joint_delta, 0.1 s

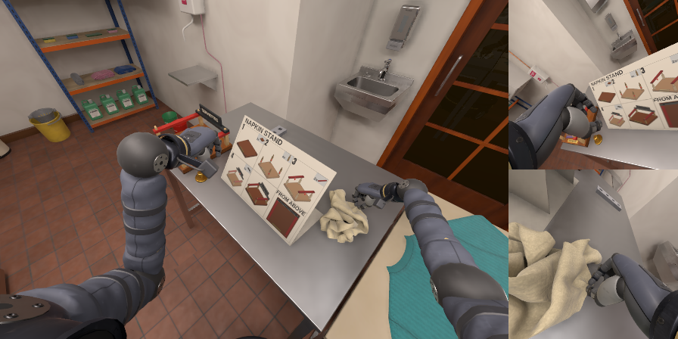R joints 49 17 -21 34 57 -56 -55, 692 -264 14, 0 0 -100, 76 65 0, 0, tips 16 40 123, 17 55 124, 7 45 63, -10 43 56, -22 41 51. L joints 23 13 1 139 17 -102 7, 494 216 328, 36 -4 -93, -92 12 -36, 8, tips 15 -31 125, 15 -63 125, 7 -43 74, -10 -40 66, -21 -39 60. Torso joints 794. Base. Head 14 45. Camera 129 20 688, 69 17 -71, 24 -97 0

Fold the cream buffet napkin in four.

R500500500502499499502500t500505499i501495498m500500500r500500500l501500501 L500500500500500500500501t500501500i500500500m500500500r500499500l500500500 B500500500
